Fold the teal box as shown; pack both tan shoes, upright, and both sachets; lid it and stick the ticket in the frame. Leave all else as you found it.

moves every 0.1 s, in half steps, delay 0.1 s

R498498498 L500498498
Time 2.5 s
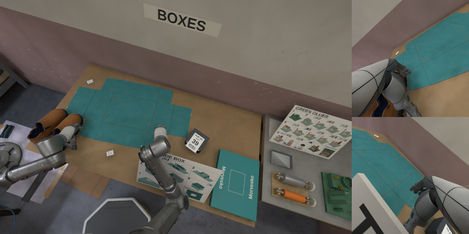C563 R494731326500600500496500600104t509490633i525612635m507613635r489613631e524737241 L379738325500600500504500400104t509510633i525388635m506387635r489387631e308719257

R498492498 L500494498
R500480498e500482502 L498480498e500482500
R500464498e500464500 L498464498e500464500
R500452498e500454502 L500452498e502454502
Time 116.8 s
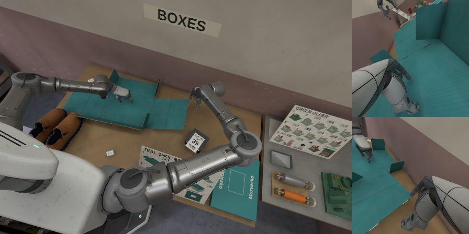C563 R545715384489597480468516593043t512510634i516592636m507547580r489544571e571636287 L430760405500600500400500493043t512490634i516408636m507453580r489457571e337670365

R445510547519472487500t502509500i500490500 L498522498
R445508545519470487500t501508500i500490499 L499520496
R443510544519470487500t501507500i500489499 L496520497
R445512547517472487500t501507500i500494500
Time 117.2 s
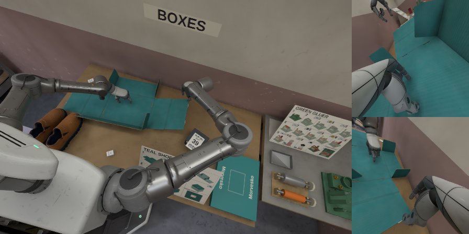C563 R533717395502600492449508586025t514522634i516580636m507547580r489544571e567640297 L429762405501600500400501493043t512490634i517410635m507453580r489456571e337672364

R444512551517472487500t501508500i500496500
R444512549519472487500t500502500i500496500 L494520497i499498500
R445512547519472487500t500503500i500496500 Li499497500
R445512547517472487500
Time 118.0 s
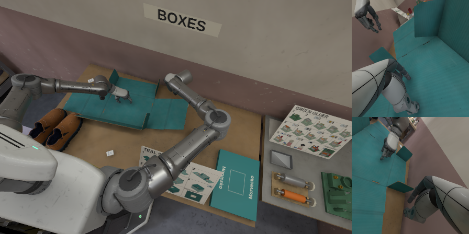C563 R510722417518596523418502557004t516536633i518565634m507547579r489544570e554648315 L429762405500600500400500493043t512490634i517410635m507453580r489456571e337672364

R447512547519472487500t500499500i499500500m500500501r500500501 Lt500499500i499496500
R447512547519472487500t499495502i499506502
R447510545517472487500r500500502 Li499496500
R449512546517472487500 Li499496500
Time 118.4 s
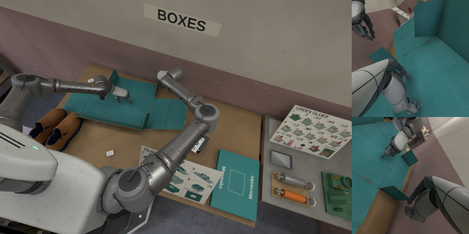C563 R498725428521590539408505538004t516536633i517564634m507547580r490543571e544652324 L428762405500600500400500493043t512490634i517409635m507453580r489456571e337672364

R454520540516474489500t500499500
R461530534514478490500 Li498495500
R478544520509486494500
R491556506
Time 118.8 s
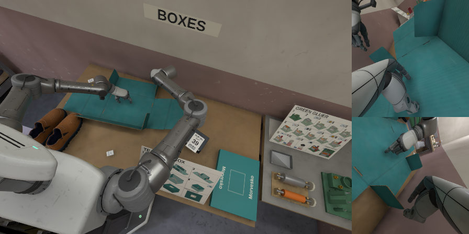C563 R487730439519582554402510519010t515532634i517568636m507547581r489544571e532659332 L428762405500600500400500493042t512490634i517409635m507453580r489456571e337672364

R498562500e473536505
R500560498e473534505
R498536500
R498512498 Lt500499500
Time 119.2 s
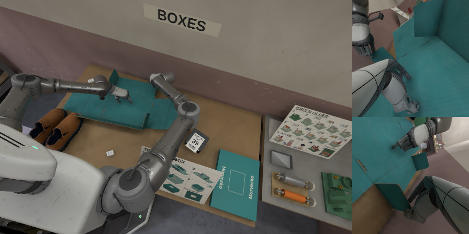C563 R487742439519582555402510518010t515532634i517568636m507547581r489544571e528665332 L428762405500600500400500493042t512489634i516409635m507453580r489456571e337672364

R500500498
hold
Rt500502500i500497500 Li499496501
Rt501505500i501494500
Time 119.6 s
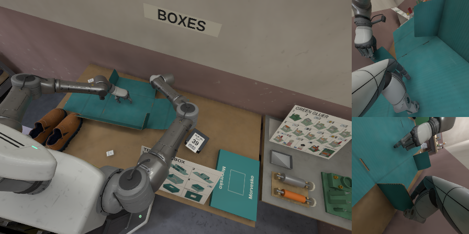C563 R487744439519582555402510518010t515532634i517568636m507547581r489544571e528666332 L428762405500600500400500493043t512489634i516408635m507453580r489456571e337672364

Lt500498500
Rt501504500i501494500
Rt500504500i500494500
Rt500504500i500494500 Li499496499
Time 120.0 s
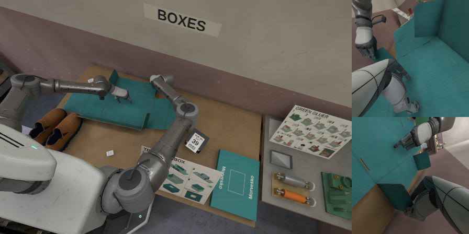C563 R487744439519582555402510518002t516536634i518563636m506547581r489544571e528666332 L428762405501600500400501493042t512489634i516408636m507453580r489456571e337672364

Rt500504500i500494499
Rt501504500
Rt500501500 Lt500498500
Rt501511496i502488496m500500498r500500498 Lt500497500
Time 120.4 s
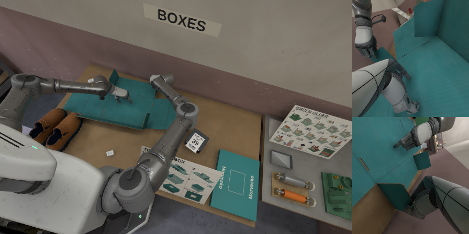C563 R487744439519582555402510518000t517540635i518557636m506547581r489544571e528666332 L428762405501600500400501493043t512489633i516408635m507453580r489456571e337672364

Rt502522491i504476490m500500496r500500497
Rt503530486i506469484r500500497
Rt503529486m500500497r500500497
Rt503530486i505470484m500500497r500500497
Rt504530486i506470484m500500497r500500497 Lt501497500i500497500
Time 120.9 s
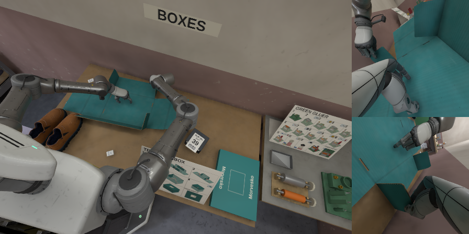C563 R487744439519582555402510518000t517541634i518555635m506547577r489544568e528666332 L428762405501600500400501493043t512489633i516408635m507453580r489456571e337672364

Rt504530486m500500497r500500497
R503500496t504530486m500500497r500501497 Lt501496500i500498500
Rt503530486m501500497r500501497 L499520496
Rt503530486m501500497r500501497
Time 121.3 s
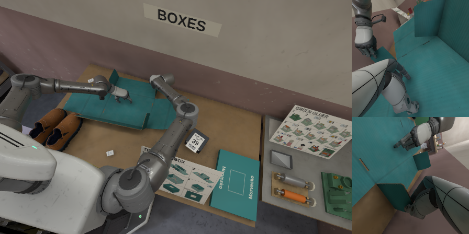C563 R487744439518582555402510518000t517541634i518555635m506547573r489544564e528666332 L428762405501600500400501493043t512489633i516407635m507453580r489456571e337672364

Rt503530486m500500497
Rt503530486m500501497r500501498
R501500496t503530486 Lt501495500i499499500
R500496490t503530486m500501499r500502499 Lt501495501
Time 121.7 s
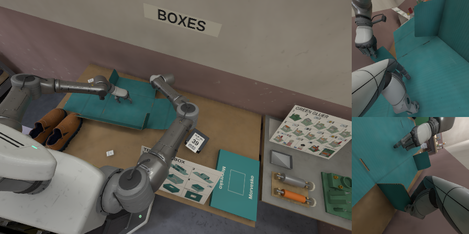C563 R487744439518582555402510518000t517541634i518555635m507547569r489545561e528666332 L428762405501600500400501492043t512489633i516408635m507453580r489456571e337672364

R499490484t504530486
R496486477t504530486 Lt501494501i499499501
R493482470t504530486
R491478462t504530486
